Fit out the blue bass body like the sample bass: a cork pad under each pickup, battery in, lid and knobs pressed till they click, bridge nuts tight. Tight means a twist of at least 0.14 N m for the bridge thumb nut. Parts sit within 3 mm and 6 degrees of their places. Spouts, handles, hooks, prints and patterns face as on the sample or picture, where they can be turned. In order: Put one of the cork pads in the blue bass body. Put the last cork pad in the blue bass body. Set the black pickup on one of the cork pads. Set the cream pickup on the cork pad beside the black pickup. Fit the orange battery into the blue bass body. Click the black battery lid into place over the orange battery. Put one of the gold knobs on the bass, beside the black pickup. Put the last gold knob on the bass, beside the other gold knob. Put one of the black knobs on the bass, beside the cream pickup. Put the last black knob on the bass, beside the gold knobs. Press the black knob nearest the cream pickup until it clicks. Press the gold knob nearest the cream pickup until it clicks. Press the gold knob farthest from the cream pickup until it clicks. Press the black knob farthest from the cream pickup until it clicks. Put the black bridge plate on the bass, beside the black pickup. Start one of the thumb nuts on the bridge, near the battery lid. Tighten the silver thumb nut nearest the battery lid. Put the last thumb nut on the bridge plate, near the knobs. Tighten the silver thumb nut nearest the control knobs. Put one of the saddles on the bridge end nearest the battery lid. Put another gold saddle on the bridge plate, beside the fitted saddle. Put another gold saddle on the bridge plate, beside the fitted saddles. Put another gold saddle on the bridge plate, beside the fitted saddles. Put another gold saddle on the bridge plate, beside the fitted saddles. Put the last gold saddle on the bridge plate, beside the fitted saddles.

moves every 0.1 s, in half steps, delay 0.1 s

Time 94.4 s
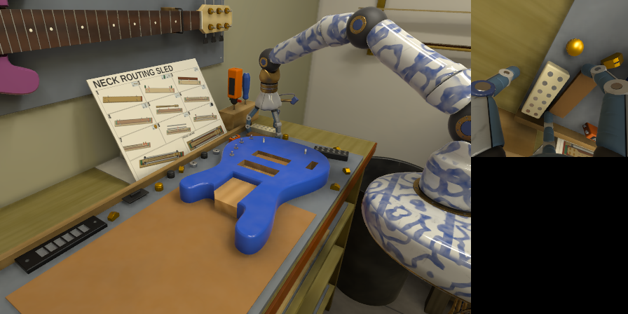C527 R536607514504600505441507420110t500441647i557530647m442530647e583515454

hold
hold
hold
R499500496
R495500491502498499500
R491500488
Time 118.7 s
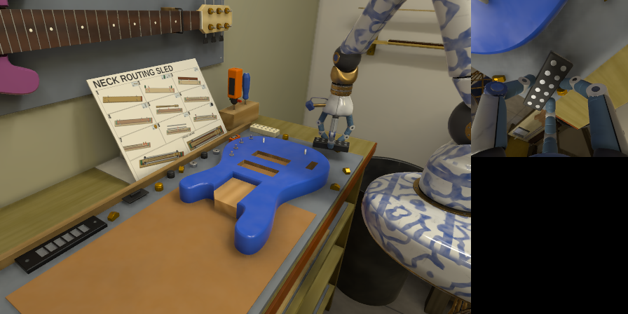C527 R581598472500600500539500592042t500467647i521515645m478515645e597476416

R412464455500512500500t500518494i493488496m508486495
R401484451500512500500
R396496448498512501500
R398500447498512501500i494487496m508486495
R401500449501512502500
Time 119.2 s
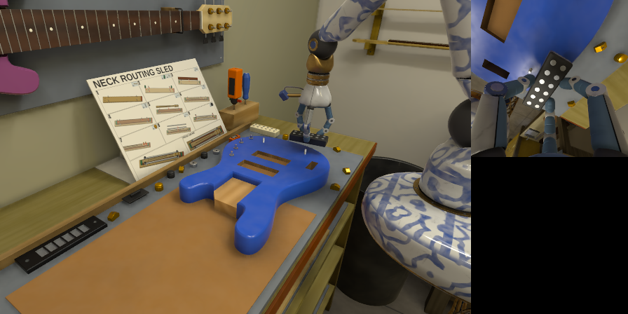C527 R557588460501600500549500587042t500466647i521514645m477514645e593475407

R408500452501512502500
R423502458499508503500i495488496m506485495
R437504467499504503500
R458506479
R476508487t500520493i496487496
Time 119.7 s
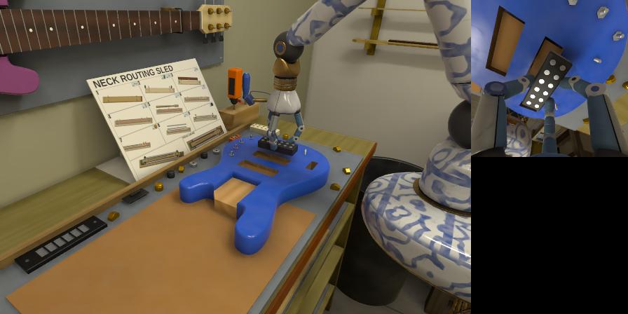C527 R534588448500600500556500583042t500465647i522513645m477514645e583479403

R489508493
R497512499
R500510500i497487496m505486496
R500506500
hold
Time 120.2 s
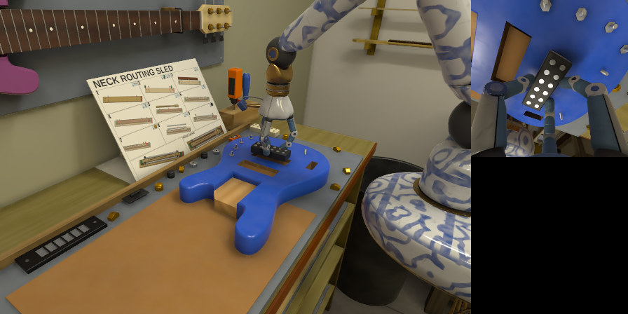C527 R530592446500600500556500583042t500465647i522513645m477513645e580481403

hold
hold
R503498501498502501500
R505500502
R505502502497502503500
R505502502497502503500
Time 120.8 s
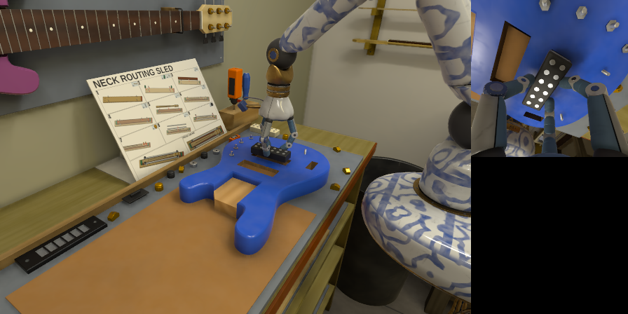C527 R531592446500600499557501582042t500465647i522513645m477513645e580481404

R503502503497502503500
R503502501
R503504501
R500504500
R500504500
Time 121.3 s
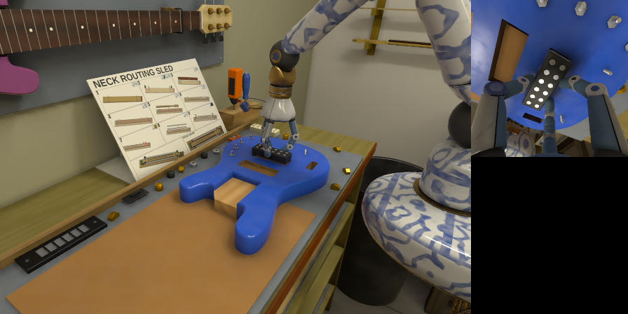C527 R531594447497600497558504582042t500465647i522513645m477513645e580481405

R500504500
R502504499
R502504499
R500504500
R500504500
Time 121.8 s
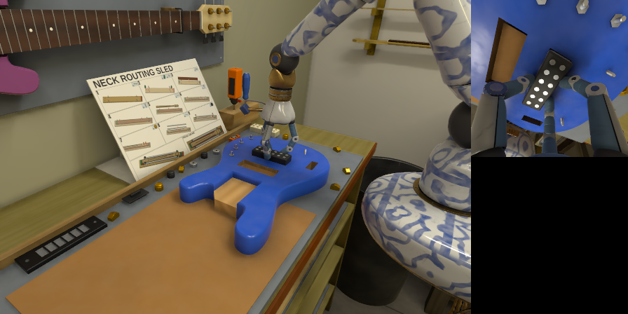C527 R531595447497600497558504582042t500465647i522513645m477513645e579482405

R500504500
R500504500
R500504500
R500498500
hold
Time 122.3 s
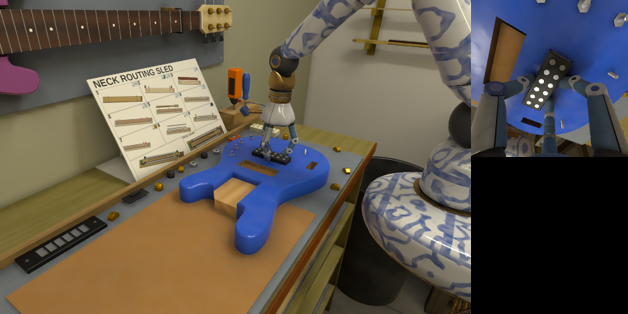C527 R531596447497600497558504581042t500465647i522513645m477513645e579482406

Ri498488497
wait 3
R500500500t500515495i497493498m505492497
Rt500504499i499497500m501497500
Rt500499500i501500500m499500500
Rt500499500i501500500m498500500
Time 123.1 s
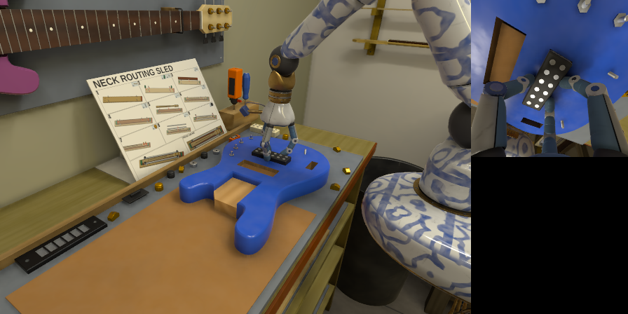C527 R531596447497600497558504581043t500465647i522513645m477514645e579482406

Rt500499500i502501500m498501500
Rt500498500i503501500m497501500
Rt500494499i509504500m491504500
Rt500493499i513506500m488506501
Rt500496500i511506501m487506501
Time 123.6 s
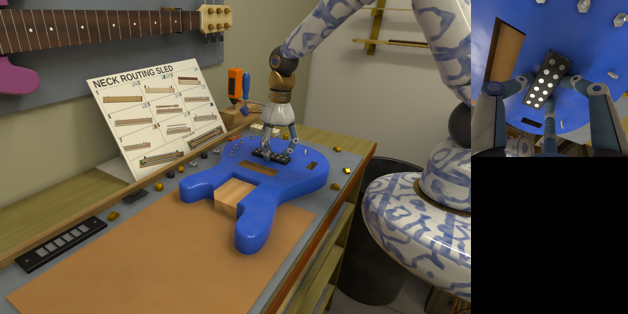C527 R531596447497600497558504581050t500461647i525515645m474516645e579482406

Rt500501500m489506501
R502500499t500503500i502501501m491505501
Rt500503500
R500498500m496502501
R500494500m498501501
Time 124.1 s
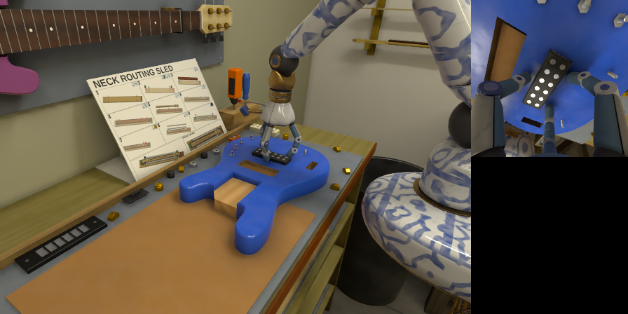C527 R531596447497600497558504582068t500459647i535520646m461522646e579482406

R501490502m501499501
R501482502m505497500
R501478508
R500476530m504498500
R501480555
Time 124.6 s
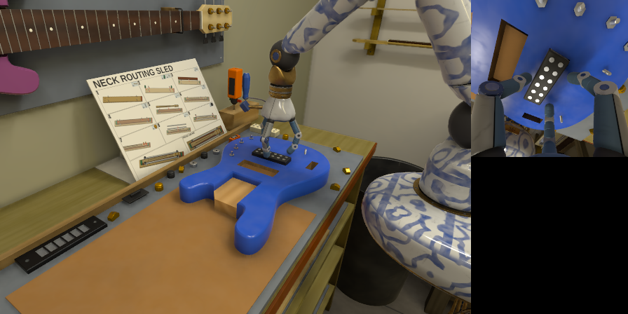C527 R531593447497600497558504582067t500460647i535520647m463521647e580481405

R503488578
R502492595501500497500
R502496606
R503500609502500499500
R503502609
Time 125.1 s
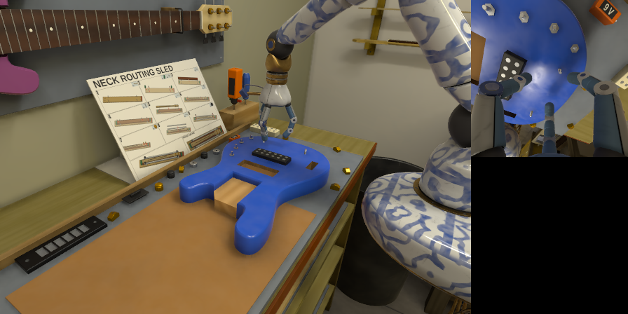C527 R532589469499600497558503582065t500460647i535520647m464520647e577486415

R503502607504498499500
R503502609
R503506607
R503512603
R502518593504500499500
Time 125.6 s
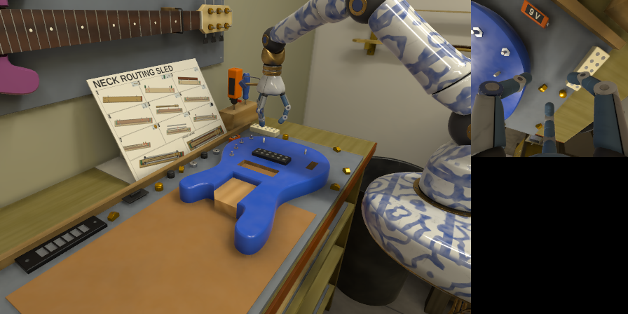C527 R533590499500600498557501582065t500460647i535520647m464520647e572501434

R501524574
R501528555
R500528530
R500524513
R499518504
